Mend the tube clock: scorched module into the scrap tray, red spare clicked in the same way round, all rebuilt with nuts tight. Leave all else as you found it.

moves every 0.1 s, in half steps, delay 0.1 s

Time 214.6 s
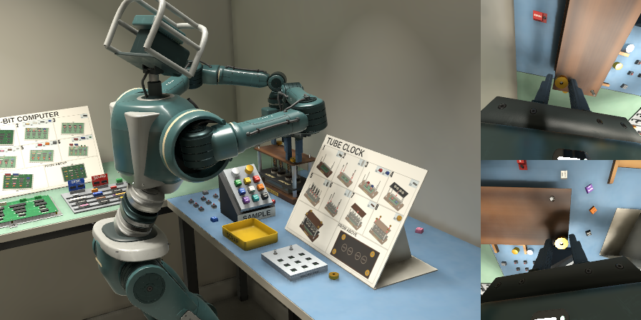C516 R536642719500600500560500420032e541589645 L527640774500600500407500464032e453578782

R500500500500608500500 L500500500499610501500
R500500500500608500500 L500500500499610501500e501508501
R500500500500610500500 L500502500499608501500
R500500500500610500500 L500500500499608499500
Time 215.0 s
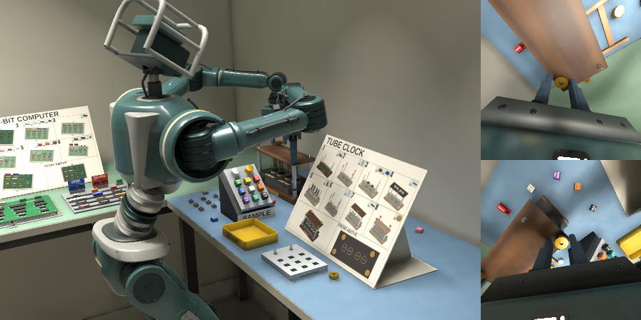C516 R536642719500600500475500403032e541587645 L527641773500600500414500550032e453581782

R500500500500608500500 L500500500500608500500e497508503
R500500500500608500500 L500500500500608500500
R500500500500608500500 L500500500499608501500e500504500
R500500500500608500500 L500500500499608501500
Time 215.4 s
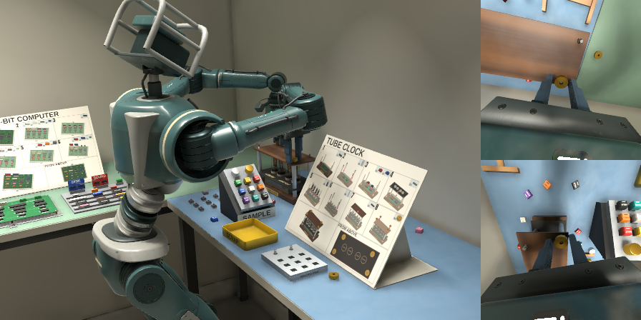C516 R536642719500600500419500442032e541587645 L527641773500600500466500594032e453582783

R500500500500608500500 L500500500500608500500
R500500500500608500500 L500500500500608500500e501506501
R500500500499608499500 L500500500500608500500
R500500500499608499500 L500500500500608500500
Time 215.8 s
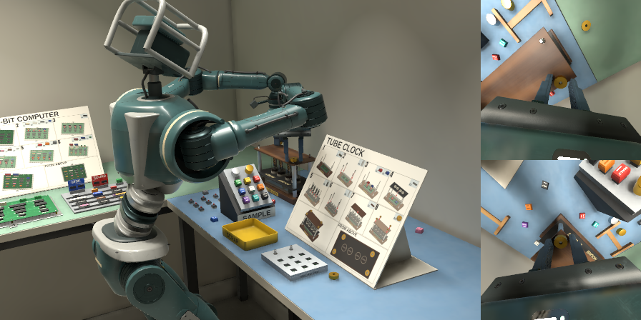C516 R536642719500600500401500517032e541585645 L527641774500600500543500590032e453584783

R500500500500608500500 L500502500499608501500e499508501
R500500500500608500500 L500500500499608501500
R501500499500608500500 L501500499499608501500e500504500
R500500500500608500500 L500500500500608500500
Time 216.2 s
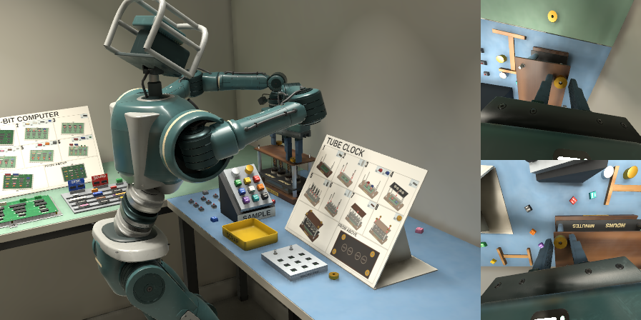C516 R536642719500600500451500587032e540582645 L527641773500600500597500523032e453586784

R500500500500608500500e494480500 L500500500500608500500
R500500500500608500500 L500500500500608500500e499504501
R500498500500608500500 L500500500497608500500
R500500500500600500500 L500500500497602500500
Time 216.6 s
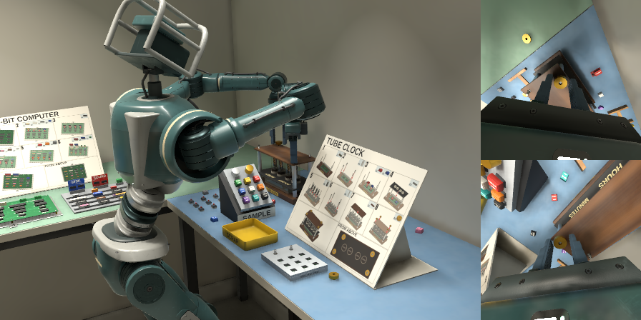C516 R536642719500600500519500598032e539579645 L527640774500600500590500456032e453587784

R500500500500564500500 L500502500500564500500
R500500500500524500500 L500500500500524500500
hold
hold
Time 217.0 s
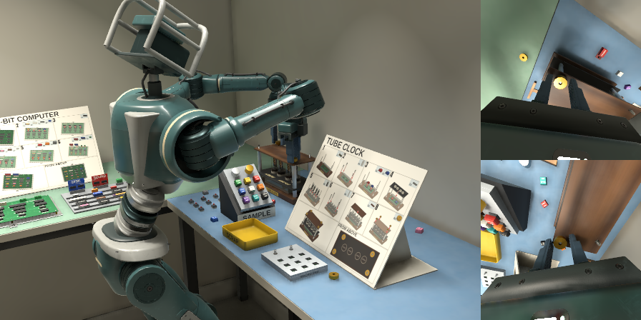C516 R536641719500600500554500584032e539577645 L527641773500600500566500425032e453588784

R500500500500456500482 L500500500501456499482e501490499
R500500500500412500500 L500500500501412499500
R500500500500394500500 L500498500500394500500
R501500501500394500500 L500500500500392500500e501494499
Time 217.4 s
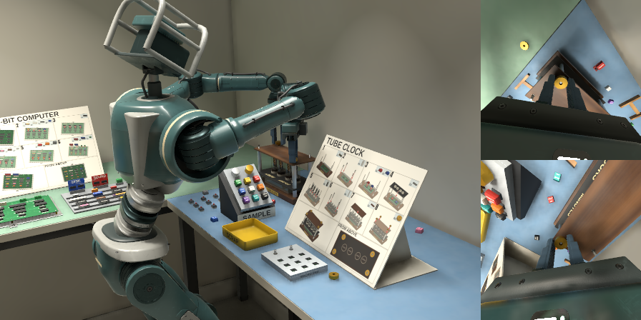C516 R536642719500600500517500599023e539579645 L527641774501600500590500457024e453587784

R501500501500392500500 L500500500500392500500
R501500501500392500500 L500500500500392500500e499490499
R503500503500392500500 L501498501501392501500
R503500503501392501500 L500498500501392501500
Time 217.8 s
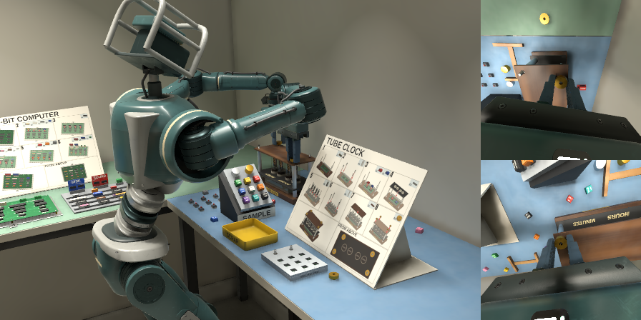C516 R536642719500600500442501581023e540582645 L527641773500600500594500534022e453586784

R501500501501392501500 L500500500501392499500e499488499
R501500504501392499500 L500500500501392499500
R500500503501392499500 L500498500501394501500
R500500503503392500500 L500498500500394500500
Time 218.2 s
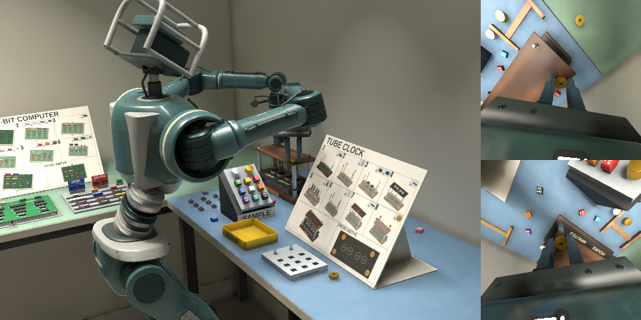C516 R536641719500600499401501516023e541584645 L527641773500600500542500591022e453584783

R500500500501394501500 L500498500501392499500e499490499
R500500500500394500500 L500498500500392500500
R501500501500392500500 L500498500501392501500
R501500501500392500500 L500498500503392500500e501488496
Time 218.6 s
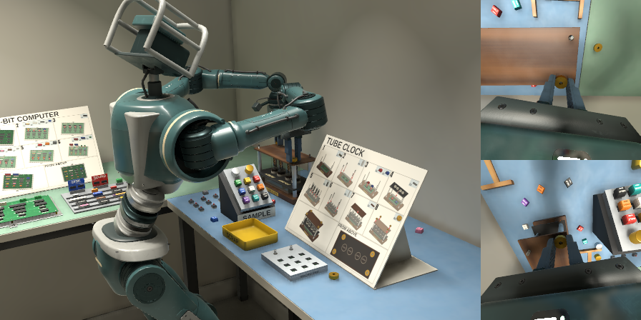C516 R536641719501600500419500442022e541586645 L527641774500600500465500594022e453583783

R501500501500392500500 L500498500501392499500
R501500501501392501500 L500498500500392500500e501486496
R501500501500392500500 L500498500500392500500
R501500501500392500500 L500498500501392499490
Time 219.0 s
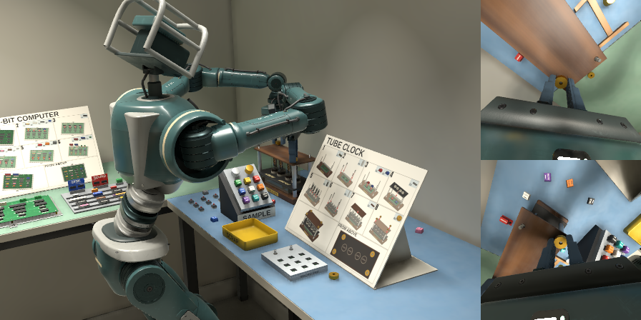C516 R536641719500600500485500401022e541588645 L527640773500600500409500541022e453581782

R501498501500392500500 L500500500501394499500e500490497
R501498501501394501500 L500500500500394500500
R501496501503394500500 L500498500500392500500
R501496501501392499500e500496500 L500498500500392500500e503486494
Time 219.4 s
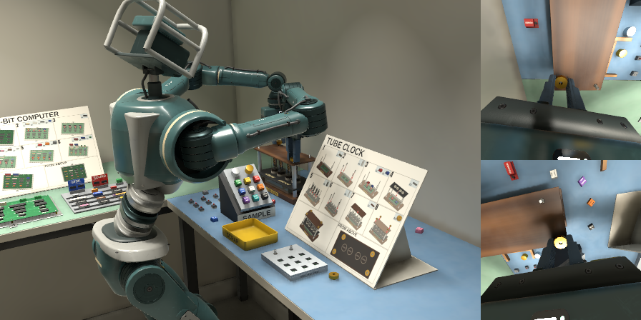C516 R536641719500600500559500419022e541590645 L527640773500600500406500465022e453579782

R501496501501392499500 L500498500500392500500
R500498503500400500500 L501498501501400499500
R500498503500436500500 L501498501500436500500
L500500500500476500500
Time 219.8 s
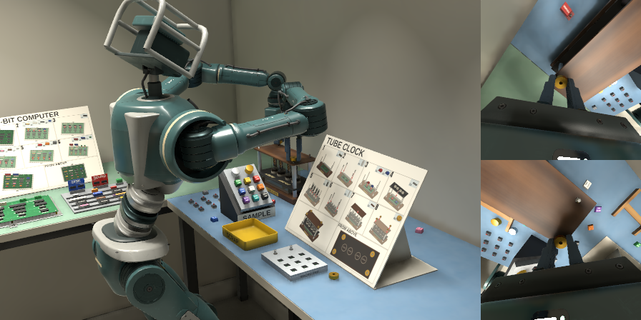C516 R536641719500600499598500480022e542590645 L527640774500600500454500411022e453576781

hold
hold
R501486501 L500490500
R501468501 L500478500
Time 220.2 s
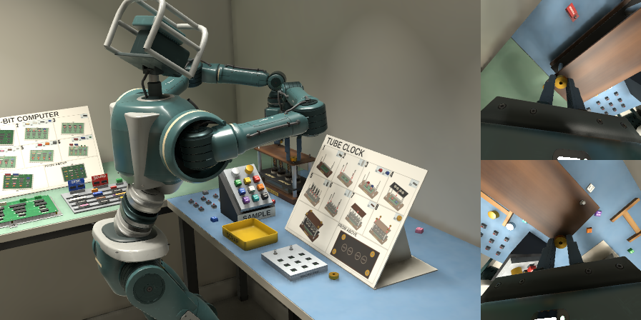C516 R536641719500600499599500484022e541590645 L527640773500600500458500409022e453576781

R500444503 L500466500e499478493
R499432496500504500500 L500460500
R500430466500526500500 L500456503500504500500
R503440432500554500500 L497456506500510500500
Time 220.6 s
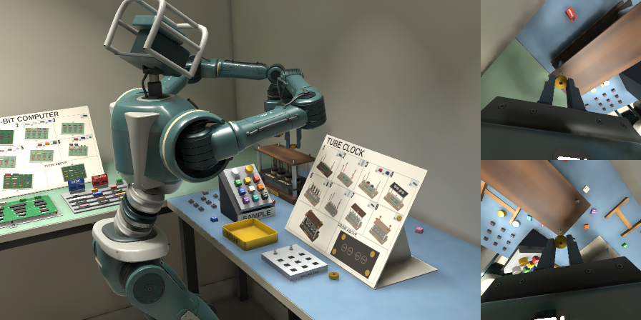C516 R536629718500600500598500481022e541585645 L527632774501600500458500409022e452573780

R503468404500576500500 L490462510501524501500
R502498388499586501500 L484472515501540501500
R503518381499592501500e518500384 L480494523499552501500
R503524381499594501500e508500380 L477516528499560501500
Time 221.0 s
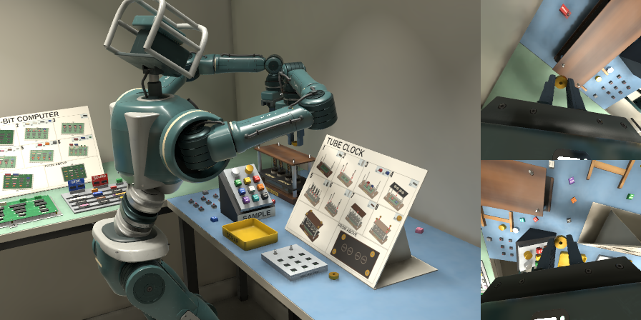C516 R536624698501600501573500432022e545581627 L525625776500600500439500421022e450571780

R503524384499592501500 L474530531500564500500
R502524383499592501500 L474534528500564500500
R503524381499594501500 L474538528500566500500
R503524381499594501500 L474540528499566501500e476520515
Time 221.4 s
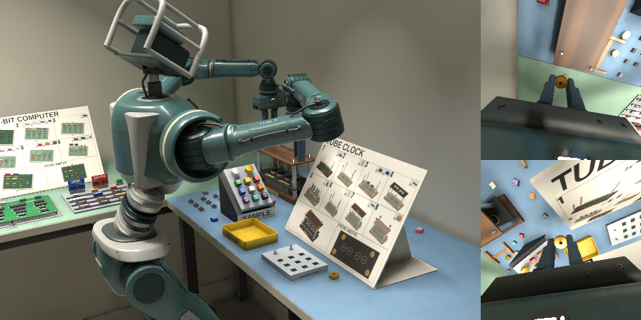C516 R537629670501600501505501400022e544584595 L519633783500600500407500462022e444577786

R505524383499592501500 L473542530499566501500e477518514
R503524384499592501500 L474540531500566500500e474520514
R502524383499594501500 L473542530500566500500e473526515
R502522383497592500500 L474542528500566500500e474526514
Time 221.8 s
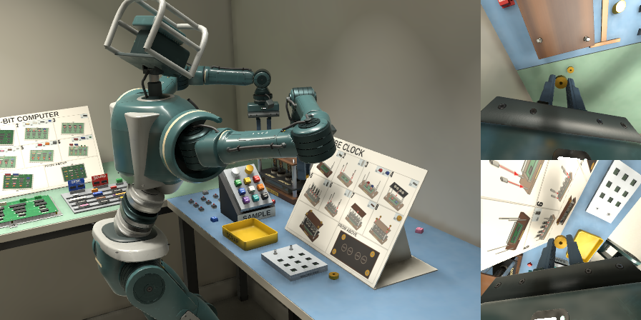C516 R537634648500600501448501415022e536587576 L514640789500600500400500504022e440580788

R505522383499592499500 L474542528500566500500e477520511
R505524383499592499500 L473542530499566501500
R505524383499592501500 L473540530499568501500
R503522384499592501500 L474540531500568500500
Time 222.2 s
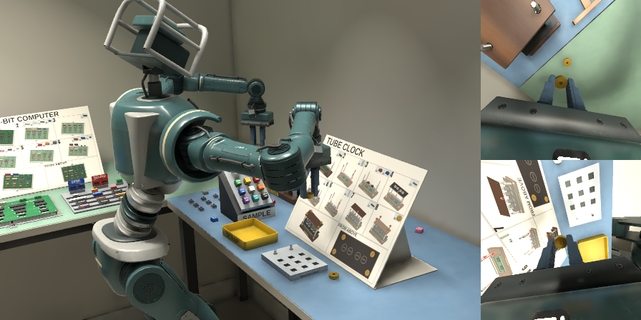C516 R538640620500600501403500475022e512597550 L508651796500600500417500556022e434586791

R503522384499592499500 L476542530500566500500
R505524383499592499500e393536457 L474542528500566500500
R505530383500592500500e396534468 L473544530500564500500e483516506
R502540385500590500500e403528478 L474546528500562500500e483514506
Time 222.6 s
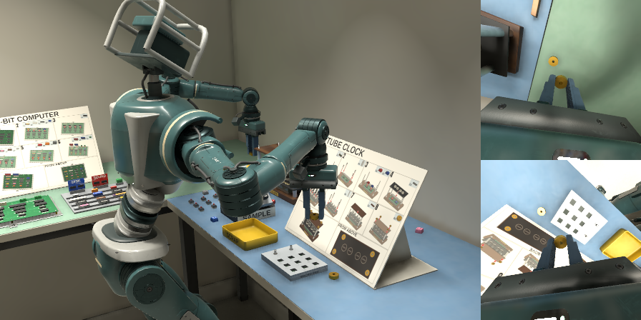C516 R539644598500600500406500534022e495603542 L503658801500600500448500585022e430590792

R502558397499580501500e417518487 L479546527500558500500e489516503
R503576415499566501500e436510493 L480548523500552500500
R503592449499540499500e465502498 L489544514500532500500
R502598479499516499500e484502498 L494538506500512500500
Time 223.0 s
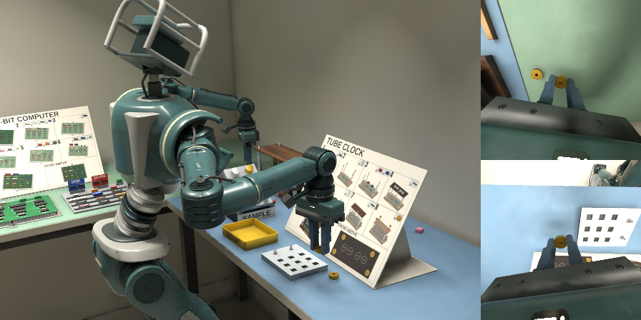C516 R539658578500600501438499578022e476607539 L499669807500600500485500599022e428593793

R500584497 L500532500
R501562501 L500526500500502500500
R500542500 L500518500
R500528500 L500512500
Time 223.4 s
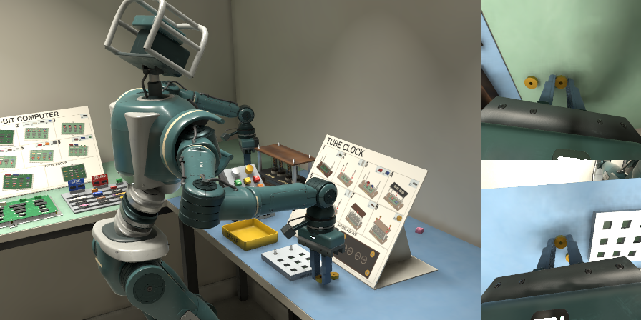C516 R539675577500600500440500580022e476607538 L498675807500600500488500599022e429597793

R500514500 L501506499
R500504500
hold
hold
R500502500 L500504500
R500504500 L500506500
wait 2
